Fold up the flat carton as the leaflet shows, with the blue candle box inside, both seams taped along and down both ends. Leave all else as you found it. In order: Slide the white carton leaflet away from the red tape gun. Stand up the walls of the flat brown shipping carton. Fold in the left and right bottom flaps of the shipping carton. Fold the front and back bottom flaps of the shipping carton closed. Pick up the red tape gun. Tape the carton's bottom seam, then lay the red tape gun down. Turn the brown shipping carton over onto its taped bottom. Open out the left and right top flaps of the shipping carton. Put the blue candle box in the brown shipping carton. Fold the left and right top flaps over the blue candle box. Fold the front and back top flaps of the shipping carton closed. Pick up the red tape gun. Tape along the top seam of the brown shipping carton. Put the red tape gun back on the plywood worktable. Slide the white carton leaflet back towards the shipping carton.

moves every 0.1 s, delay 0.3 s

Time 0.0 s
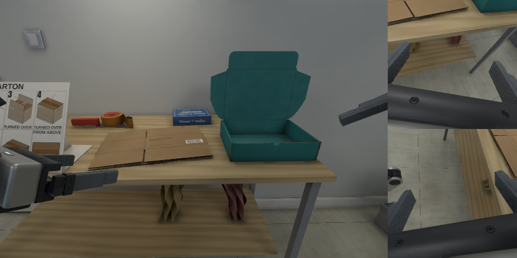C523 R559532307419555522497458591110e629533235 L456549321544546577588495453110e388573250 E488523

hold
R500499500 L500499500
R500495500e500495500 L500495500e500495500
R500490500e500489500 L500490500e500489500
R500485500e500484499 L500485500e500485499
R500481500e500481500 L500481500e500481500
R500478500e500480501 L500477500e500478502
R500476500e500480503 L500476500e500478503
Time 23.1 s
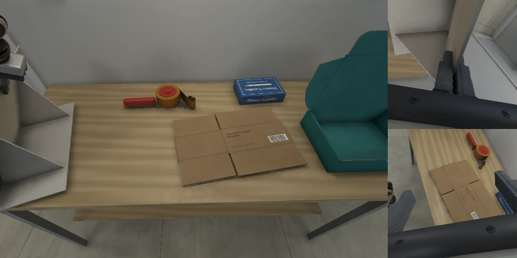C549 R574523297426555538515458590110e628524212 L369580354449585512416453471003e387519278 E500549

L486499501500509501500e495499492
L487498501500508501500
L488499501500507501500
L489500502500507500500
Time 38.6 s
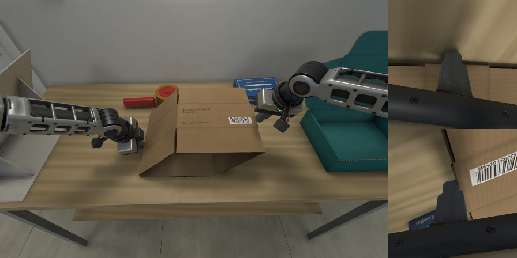C548 R550607357480592535402478502000e609543286 L453640354518592536486467593000e405543294 E500549

R452493499499500507500e478501517 L501501500501507482500
R448498499499499507500 L500501501501507483500
R447503499499499507500 L500501501501506484500
R448510499499500506500 L499501501501505487500
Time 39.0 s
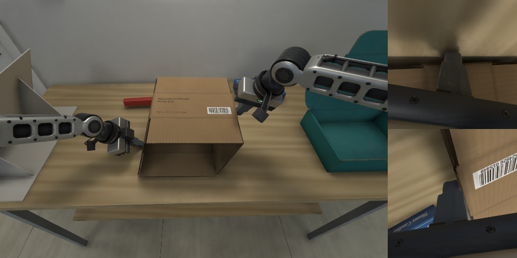C548 R531600356471590533405469502000e602543292 L453639354546583533487470594000e397552286 E500549

R451514499499500505500 L499501501501503491500
R477508499500500503500 L498501501501502495500
R519494501501500500500e516493494
R550488502501500496500e535484486 L497498501500499502500
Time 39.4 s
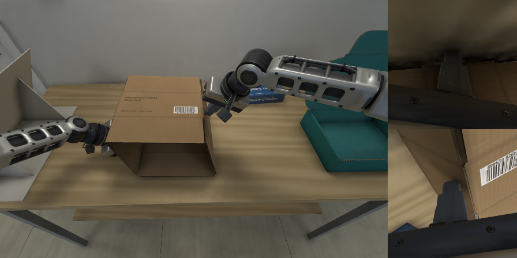C548 R508601355462587532409460502000e589546299 L452639353567568528489472595000e398564279 E500549

R561491502501500494500 L493492501500498504500
R561498502501500493500 L491486501500499504500
R561504502501500493500 L490484500500499505500
R559512502500500493500 L491484499500498505500
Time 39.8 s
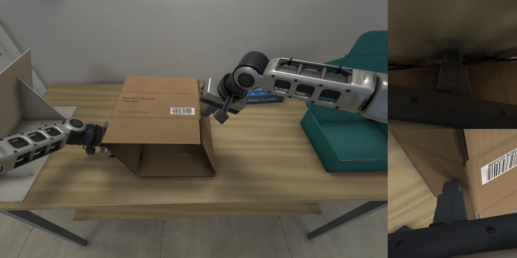C548 R512601355462587532408460501000e592545298 L452639353571565527489472595000e399566278 E500549

R555519502500501493500 L491484499500498504500
R541514494502501493500e518497483 L491483496503502509500
R519500481504502493500 L490481490509508517500
R504490472506504493500 L490479485512512523500
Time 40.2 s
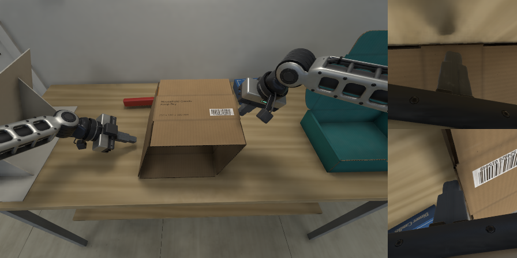C549 R539602356472590533405470501000e606543288 L448632353565570529489471595000e393559277 E500549

R499488469507504493500 L488480483513513525500
R499489469508504494500 L487482484513513525540e488471492
R499490470509504495500 L486485484512513525540
R498491470510504496540 L486486484513513525540
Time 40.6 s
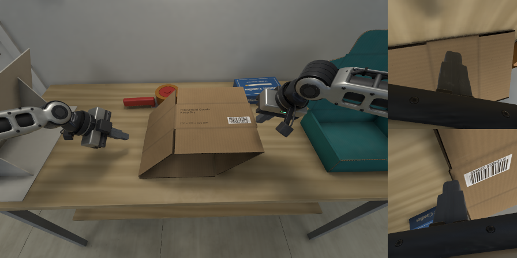C549 R550604351481590538402478502000e613541281 L444625350553578531502462592000e386547274 E500549

R497492469511505496540 L487488485513513525523
R496493470514505497540 L488489486513513525500
R496495473516505499523 L490491487513513525500
R495497476517505501500 L493493486513513525500
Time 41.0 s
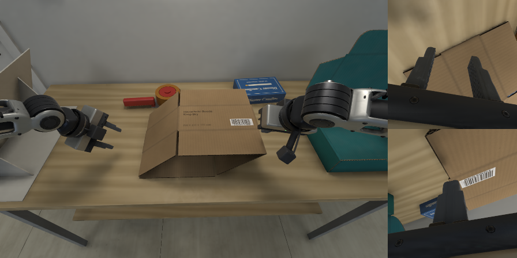C549 R550599337491585551401486506000e618541275 L438617343528587540536452580046e381537269 E500549

R494500481516504502500e497516497 L496495486513513525500
R495501489511503503500e497511499 L498496490511510519500
R498501497505501502500 L500498496505505509500
R499501500501500500500
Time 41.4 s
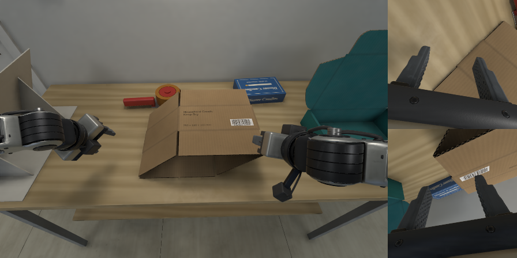C548 R548596323498570572402486511060e619547272 L433612335501583556572460557060e379537266 E500549

hold
hold
R499507501506502505500 L506496496504506511500
R497515501512504511500 L513492491508511523500
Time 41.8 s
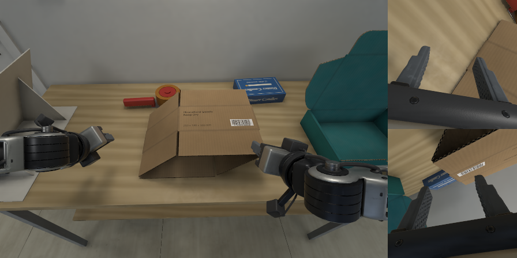C549 R547597320498562578402482512060e618550271 L433611332493577564583469546060e379538266 E500549

R496518499514504513500 L518492489509513528500
R496518499514504513500 L520495490509513528500
R496518500514504513500 L523499490509513527500e533516536
R496517499514503513500 L526503490508512528500
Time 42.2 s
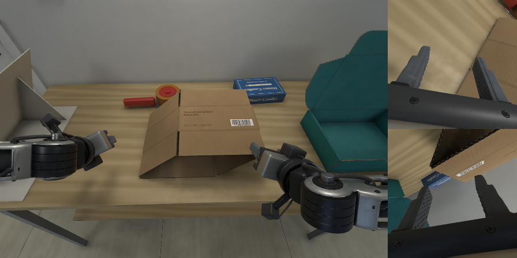C549 R546600321496555584405473514060e618554269 L436609330486571569591482538060e382540270 E500549

R497516499514503513500 L529507490509512528500e543530530
R497517499514504513500 L533512489509513527500e542542516
R497516499514504513500 L537517488509513527500e542549505
R497516498514504513500e483522500 L540522486509513527500e543550498
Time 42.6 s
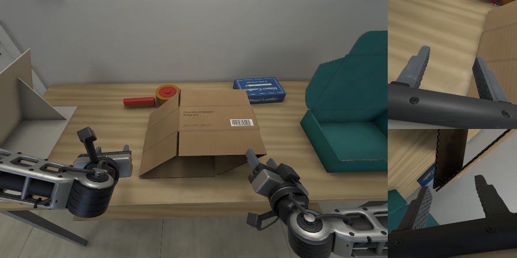C549 R544608320493535594413452511060e616563265 L446608326474552581596520518060e396548285 E500549

R498517498513504512500 L543527485508512527500e542550488
R497515498512504512500 L542529485507511524500e537546480
R498509498508503508500 L526519490505507515500e522527485
L508506497
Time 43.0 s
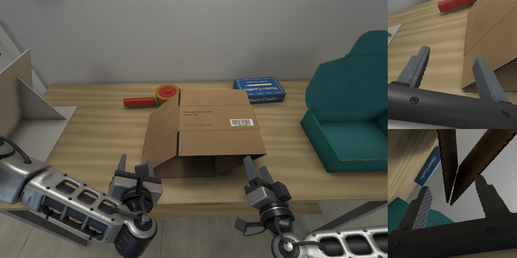C549 R543614320493515599423436505060e610573264 L460614322473532591585552507060e415568289 E500549

L500501501
hold
hold
hold
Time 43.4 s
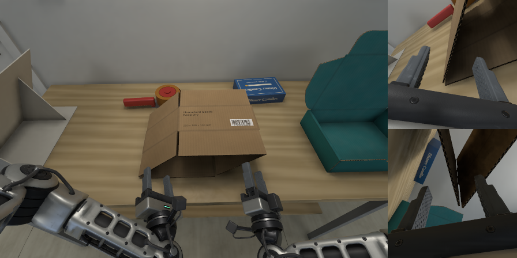C548 R542620319497500600434425498060e604580263 L474624316478516596566575503060e426581284 E500549

hold
L499500501
hold
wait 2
R500500515500500500485 L499501514500501500485e493500497
